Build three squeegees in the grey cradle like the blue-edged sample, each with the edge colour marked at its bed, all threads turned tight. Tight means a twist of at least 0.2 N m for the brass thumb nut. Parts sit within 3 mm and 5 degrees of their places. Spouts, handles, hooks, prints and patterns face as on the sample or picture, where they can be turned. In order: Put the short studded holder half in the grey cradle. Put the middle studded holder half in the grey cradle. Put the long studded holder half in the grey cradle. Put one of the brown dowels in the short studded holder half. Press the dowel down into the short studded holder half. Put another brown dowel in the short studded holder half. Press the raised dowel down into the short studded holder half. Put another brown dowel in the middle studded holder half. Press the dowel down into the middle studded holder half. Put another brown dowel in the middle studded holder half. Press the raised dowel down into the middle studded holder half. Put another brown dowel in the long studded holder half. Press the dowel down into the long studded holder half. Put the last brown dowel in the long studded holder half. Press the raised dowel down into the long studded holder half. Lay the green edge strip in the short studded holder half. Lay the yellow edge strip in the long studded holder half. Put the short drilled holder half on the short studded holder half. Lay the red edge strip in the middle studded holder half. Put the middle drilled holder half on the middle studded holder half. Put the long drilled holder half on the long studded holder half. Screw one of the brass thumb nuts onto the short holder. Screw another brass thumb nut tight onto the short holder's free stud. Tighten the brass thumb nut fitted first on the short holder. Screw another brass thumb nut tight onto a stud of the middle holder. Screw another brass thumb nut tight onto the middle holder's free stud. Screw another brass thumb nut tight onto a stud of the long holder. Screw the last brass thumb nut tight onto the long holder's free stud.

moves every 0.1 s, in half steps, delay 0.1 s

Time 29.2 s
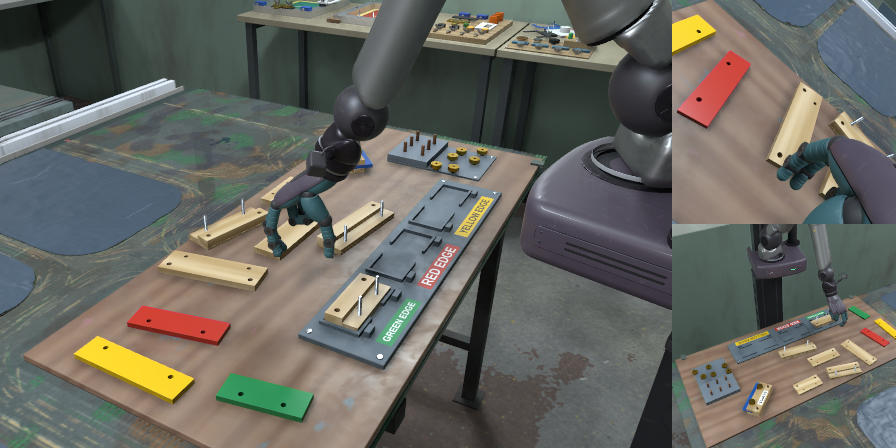C530 R485631448515598489409518537069t515505624i524589625m507589625r490540566l479539559e537494433

R437516531495494489500e488542605
R428506552500500496500e495544613
R421496574507508501500e504546613
R418486599511516506500e510548613
R420476618514524512500e520548609
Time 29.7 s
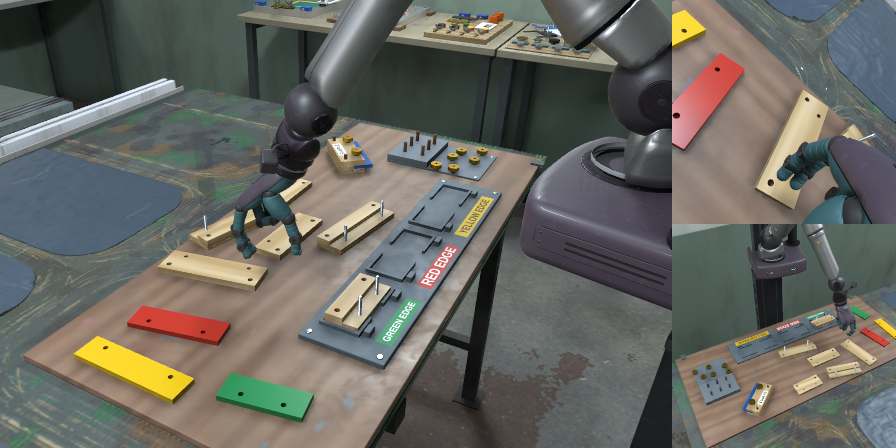C530 R471633456521597487410524536069t515505624i524589625m507589625r490540566l479539559e535502453

R425466636515530515500e526548604
R433458645517536519500e532546597
R445454649517538519500e535544587
R459454641517538519500e534540575
R472458625514534518500e529534559
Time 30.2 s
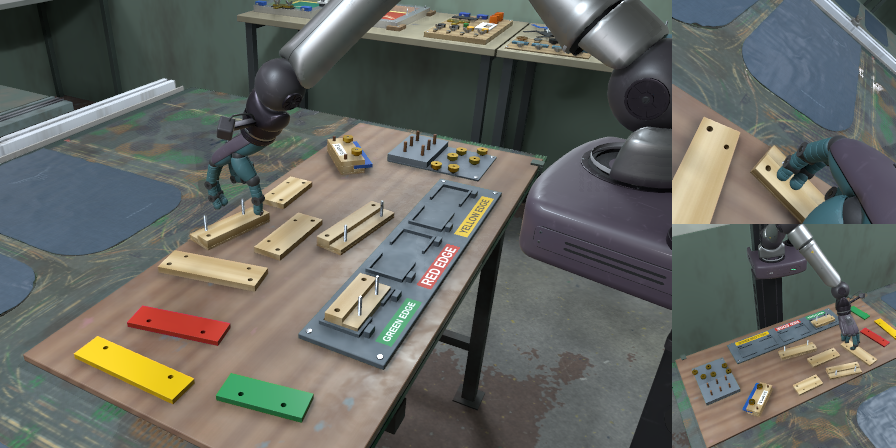C530 R455627483509599494418511556069t515505624i524589625m507589625r490540566l479539559e540511474

R483464598512526514500e523526545
R491476567508518510500e516518528
R498486536e509510516
hold
R502496504
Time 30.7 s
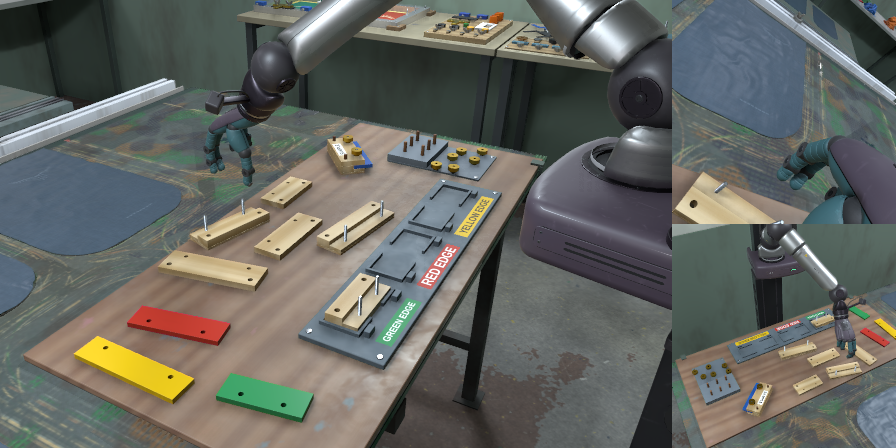C530 R452621499501600500427501569069t515505624i524589625m507589625r490540566l479539559e544516483

hold
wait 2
R498514505t500503500i500498500m500498500
R491532510501500502500t500508500i500496500m500496500r500500498l500501499
R487558516t500503500i500498500m500498500r500500499l500501500
R484572518t500498500i500501500m500501500r500500501l500500501
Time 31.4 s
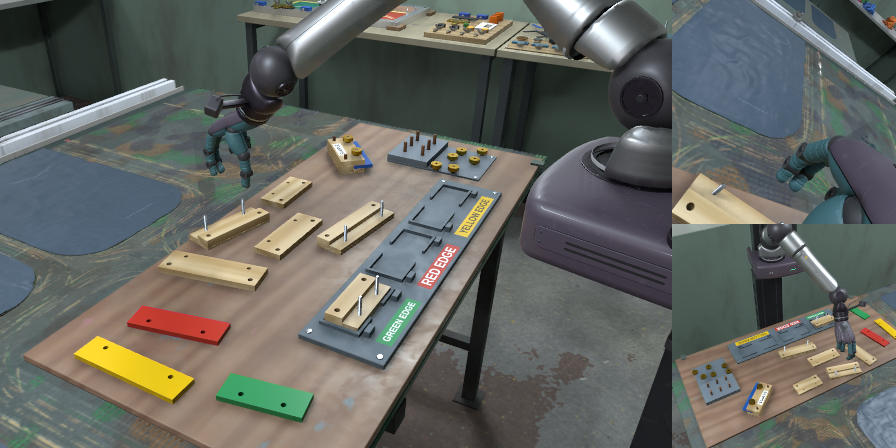C530 R451624500500600500427500569062t515509624i524586625m507586625r490540565l479539559e543517483

R487570516t500496500r500500501
R491556510m500501500
R498534505
hold
hold
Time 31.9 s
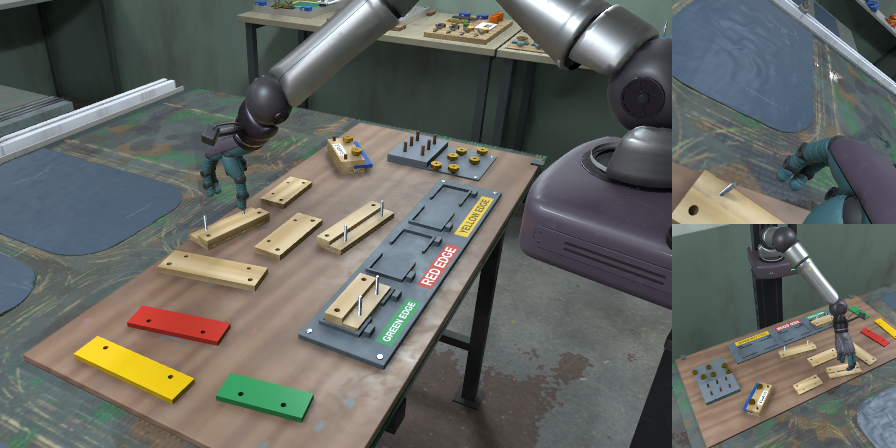C530 R448636503500600500427500569067t515506624i524588625m507588625r490540566l479539560e538526484

hold
hold
R503518501e497520508
R503540501
R503562501498502501500
R502568499
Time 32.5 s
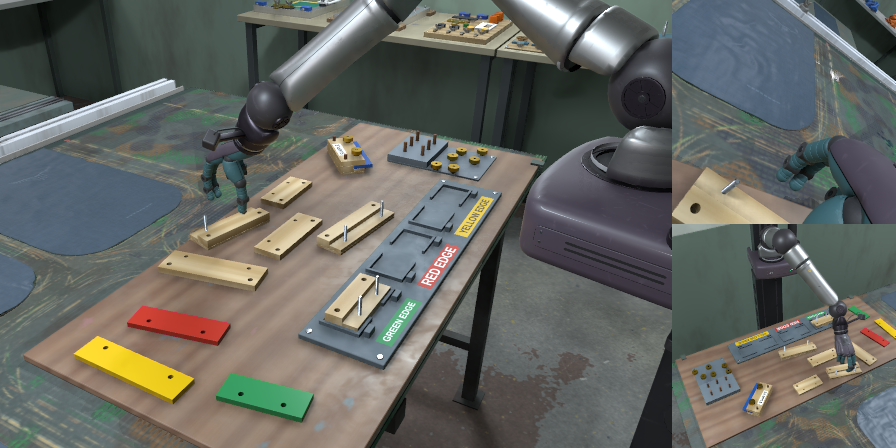C530 R448639503500600500427500569067t515506624i524588625m507588625r490540566l479539560e537529485

R502560499
R502546499
R502528499
hold
hold
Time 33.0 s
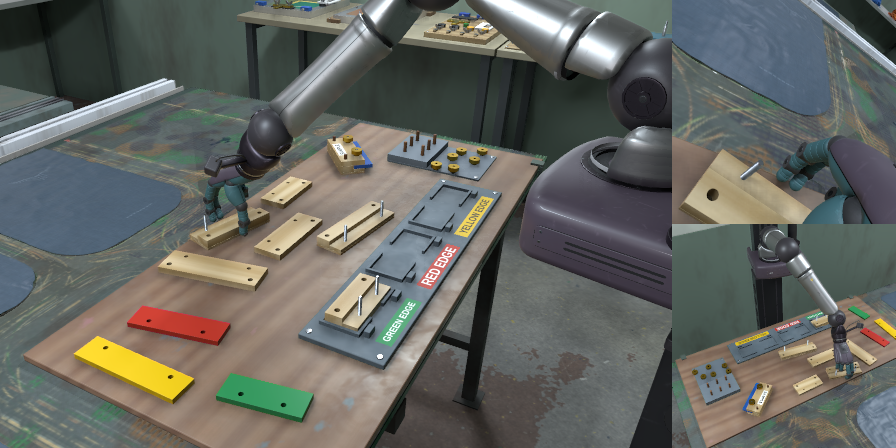C530 R448650503500600499428500569067t515506624i524588625m507588625r490540566l479539560e534536485

hold
hold
Rt500505500i500495500m500495500
hold
Ri500495500m500495500
Rt500504500i500495500m500495500
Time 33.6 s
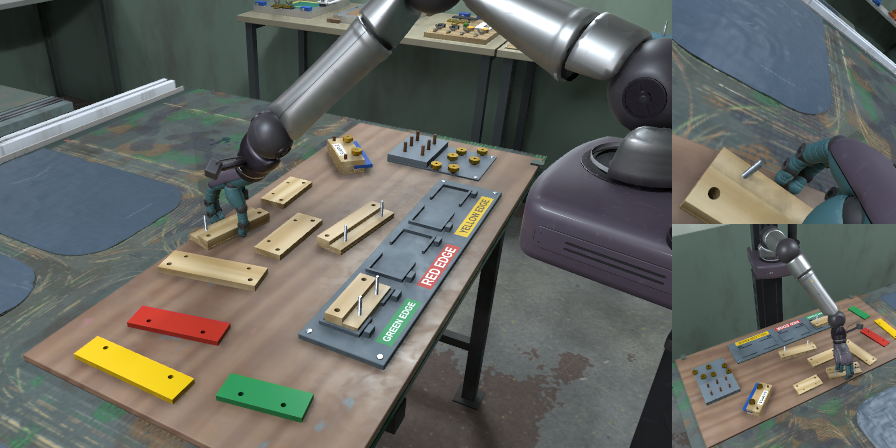C530 R448651503500600500428500569058t515510624i524583625m507584625r490540566l479539560e534537485

Rt500504500i500495500m500495500
Rt500504500i500495500m500495500
Rt500501500i500499500m500499500
Rt500506500i500498500m500498500r500500499l500500498
Rt501512499i500496500m500497499r500500497l501500497
Rt501513499m500496499
R502488499t501513499i499493500m500494499r500500497l501501497
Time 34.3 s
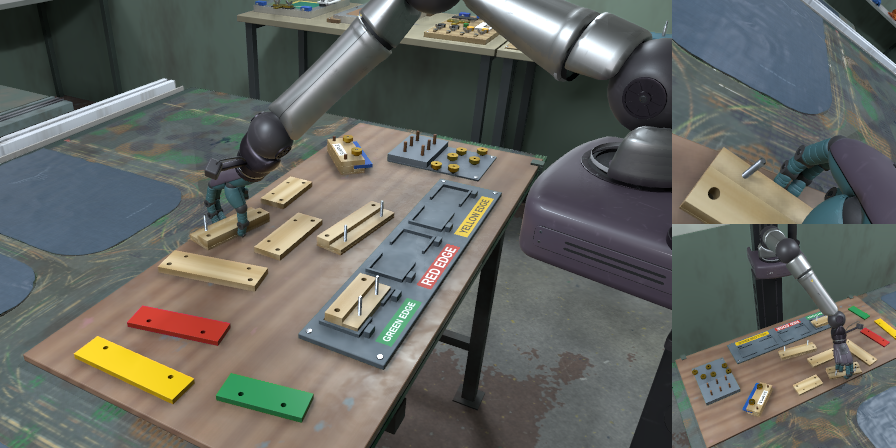C530 R448651503500600500428500569053t515512625i524580626m507580625r490540565l479539558e534537485

R502468499i499493499m499493499r500500497
R508434499l500500498
R516402496r500500497l500500498e535430501
R538392488502516499500e537412491
R568408476502544499500m500494499r500501497l500501498e530408474
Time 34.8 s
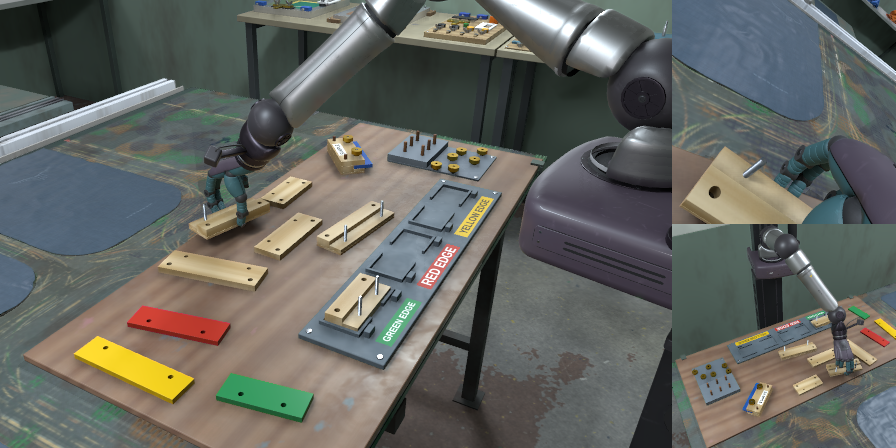C530 R448643503500600500428500569051t515513625i524579625m506579625r490540561l479540555e536531484

R593438469502574499500e512422460
R603468466503596501500e494448455
R603486466503610501500r499501498l500501498e480474457
R601496466504616498500e471492462
R599498467503618497500e471504471
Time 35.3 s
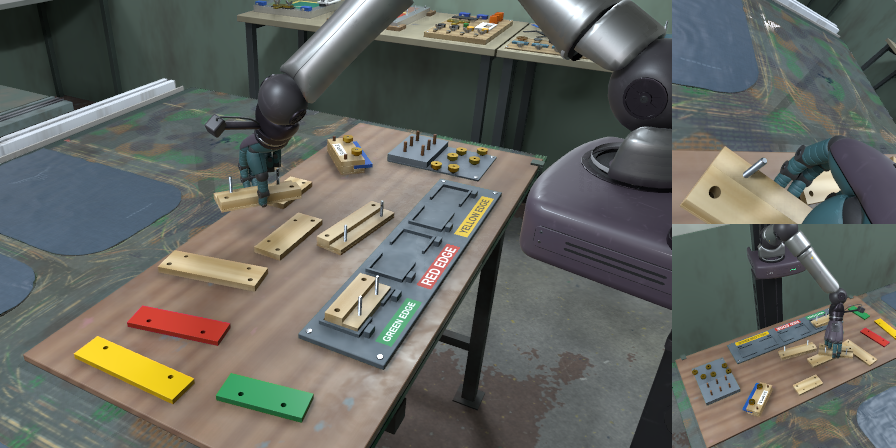C530 R464631498499600501467499595052t515513625i524579625m506579625r490541557l479541552e539516478

R599498467503618497500r500502499e472512479
R601500466503618497500e478518490
R601500466502618495500e484520498
R600500465502618495500e492520508
R598498465500620496500e501520517
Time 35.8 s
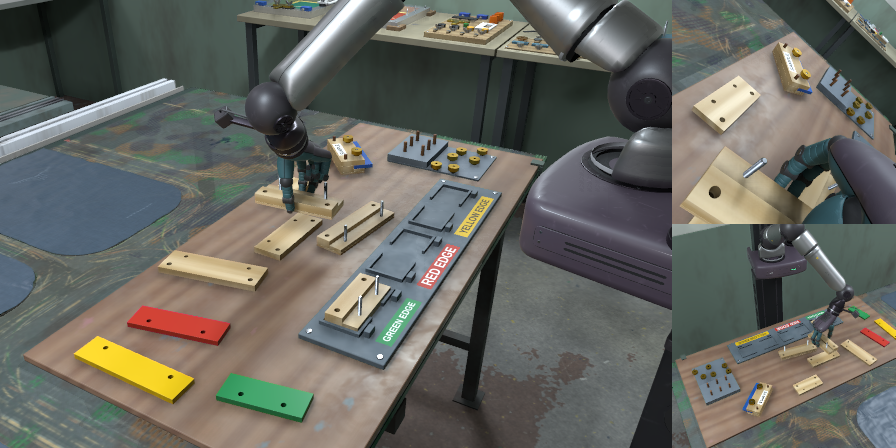C530 R484630492501600503546497589052t515513625i524579625m506579625r490543556l478541551e535517474

R599500467500620494500e511516526
R599500467498620494500e516504522
R600502469498618494500t500513498e503480486
R599500467498616494500e485458443
R599500467498614494500e472452417
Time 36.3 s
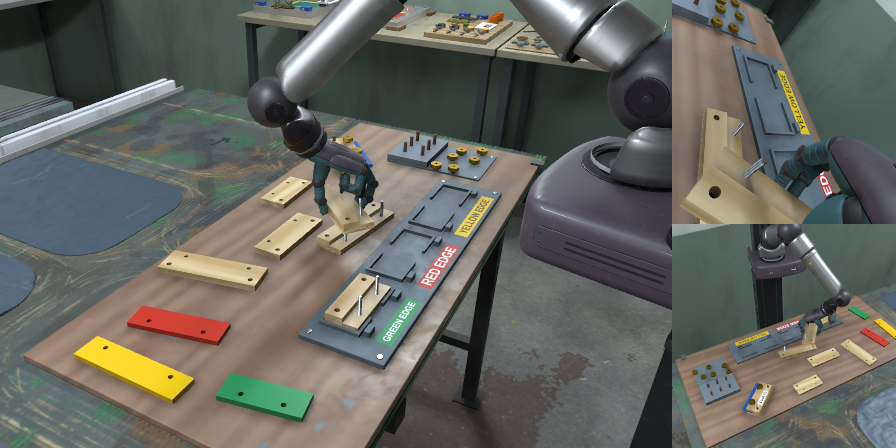C530 R503631486506600500596495528051t515513625i524579625m506579625r490543556l478541551e536518477

R601502466498614496500e474456418
R598520470499600498500e472478434
R587550474500570500500e463508448
R568570482500540500500e453536459
R541570489e449548467
